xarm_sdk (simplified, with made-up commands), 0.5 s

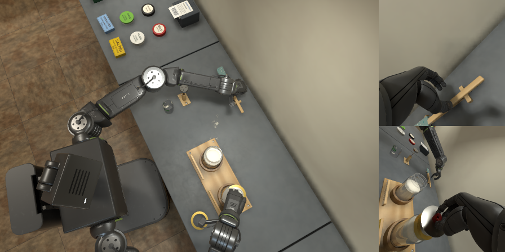R 506 -200 1062, 24 -1 -97, 57 81 14, 3, tips 12 31 103, 21 53 106, 5 39 100, -8 36 47, -18 35 43. L 732 242 876, -1 7 -100, -99 -12 0, 32, tips 12 -17 105, 20 -61 105, 5 -61 105, -8 -34 55, -18 -33 50. Base. Camera 354 -159 2009, 9 27 -96, 95 -31 0
right.set_servo_cartesian([505.7, -200.2, 1061.5, 171.9, 11.3, 142.9])
right.set_gripper_position(30)
right.move_thumb(11.6, 30.6, 103.2)
right.move_index(21.4, 52.6, 105.9)
right.move_middle(4.6, 39.4, 100.1)
right.move_ring(-8.5, 35.7, 46.9)
right.move_little(-18.2, 34.7, 42.6)
left.set_servo_cartesian([732.2, 242.2, 875.8, -179.9, 4.2, -82.9])
left.set_gripper_position(338)
left.move_thumb(12.4, -16.6, 104.7)
left.move_index(19.5, -61.1, 105.3)
left.move_middle(5.3, -61.3, 105.3)
left.move_ring(-8.3, -33.9, 55.2)
left.move_little(-17.8, -32.8, 49.8)
base.move(0.0, 0.0, 0.0)

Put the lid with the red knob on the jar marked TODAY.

right.set_servo_cartesian([507.7, -47.6, 1042.9, 177.9, 2.9, 156.3])
right.set_gripper_position(0)
right.move_thumb(15.0, 33.2, 102.5)
right.move_index(19.0, 44.1, 103.2)
right.move_middle(4.6, 44.6, 102.8)
right.move_ring(-8.6, 36.6, 46.9)
right.move_little(-17.8, 34.7, 42.6)
left.set_servo_cartesian([732.4, 242.7, 875.3, -179.9, 4.2, -82.9])
left.set_gripper_position(337)
left.move_thumb(12.6, -17.2, 104.7)
left.move_index(19.4, -60.4, 105.4)
left.move_ring(-8.3, -33.9, 54.5)
left.move_little(-17.5, -32.7, 49.8)
base.move(-0.1, 0.1, 0.0)
